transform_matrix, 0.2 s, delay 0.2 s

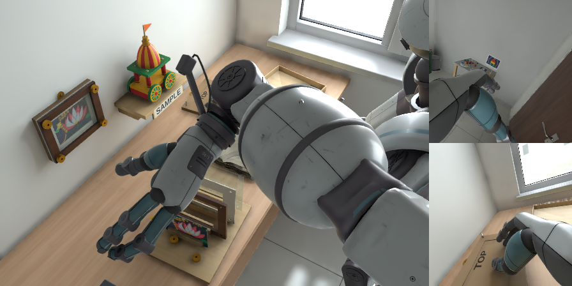R 833 -345 35, 77 -13 -63, -4 -99 14, 42, tips 22 27 153, 34 90 155, 9 89 154. L 439 582 613, 69 46 -56, 56 -83 0, 119, tips 21 14 152, 30 -130 154, 6 -130 154. Base. Camera 115 820 1112, 38 -60 -71, -85 -53 -1
right matrix: 0.639 -0.044 0.768 0.833 0.083 -0.989 -0.126 -0.345 0.765 0.144 -0.628 0.035; gripper: 0.042; thumb: 0.022 0.027 0.153; index: 0.034 0.090 0.155; middle: 0.009 0.089 0.154
left matrix: 0.468 0.555 0.688 0.439 0.313 -0.832 0.459 0.582 0.827 0.000 -0.563 0.613; gripper: 0.119; thumb: 0.021 0.014 0.152; index: 0.030 -0.130 0.154; middle: 0.006 -0.130 0.154
base: 0.000 0.000 0.000

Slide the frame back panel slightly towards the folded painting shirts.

right matrix: 0.659 -0.065 0.749 0.833 0.068 -0.987 -0.146 -0.344 0.749 0.147 -0.646 0.030; gripper: 0.049; thumb: 0.016 0.020 0.153; index: 0.034 0.090 0.154; middle: 0.009 0.090 0.154
left matrix: 0.468 0.555 0.687 0.440 0.313 -0.832 0.459 0.582 0.826 0.000 -0.563 0.613
